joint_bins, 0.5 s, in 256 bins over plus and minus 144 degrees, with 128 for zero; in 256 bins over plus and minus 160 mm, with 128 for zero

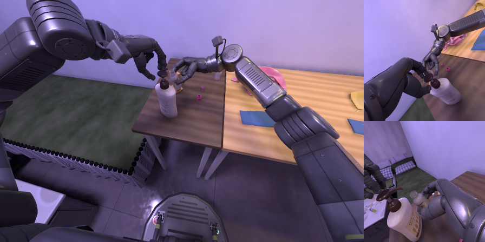R joints 83 11 -60 59 115 -56 5, 599 111 142, -48 68 -55, 77 63 12, 29, tips 15 24 124, 23 67 126, 5 67 125, -10 43 56, -22 42 51. L joints 102 59 -65 123 72 -67 39, 507 151 230, 27 -15 -95, -83 47 -31, 28, tips 15 -25 124, 24 -68 125, 6 -67 127, -10 -40 66, -21 -39 60. Torso joints 169. Base. Camera 166 14 458, 57 10 -82, 14 -99 -3

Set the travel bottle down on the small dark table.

127 143 119 153 115 151 157 37 128 128 128 128 128 128 129 128 129 128 128 128 128 128 128 128 122 127 113 131 133 109 74 128 128 128 128 128 128 128 127 127 128 128 128 128 128 128 128 128 128 128
